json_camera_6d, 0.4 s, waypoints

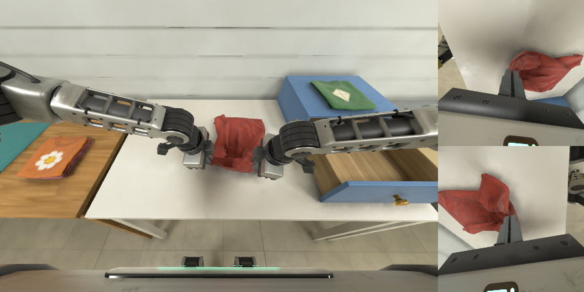R 123 64 478, -15 37 92, -18 90 -39, 2. L -39 46 492, 23 42 88, 9 -91 41, 3. Base. Head 0 52. Camera 1328, 0 -62 -78
{"right": {"position": [0.123, 0.064, 0.478], "rotation": [0.971, 0.229, 0.067, -0.185, 0.901, -0.392], "gripper": 0.002}, "left": {"position": [-0.039, 0.046, 0.492], "rotation": [-0.970, 0.010, 0.245, 0.093, -0.909, 0.406], "gripper": 0.003}, "base": [0.000, 0.000, 0.000], "head": [0.001, 0.900]}

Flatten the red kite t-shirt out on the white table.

{"right": {"position": [0.078, 0.168, 0.495], "rotation": [0.963, 0.270, 0.004, -0.248, 0.891, -0.379], "gripper": 0.002}, "left": {"position": [-0.081, 0.141, 0.516], "rotation": [-0.963, -0.060, 0.264, 0.165, -0.902, 0.399], "gripper": 0.002}, "base": [0.000, 0.000, 0.000], "head": [0.001, 0.900]}
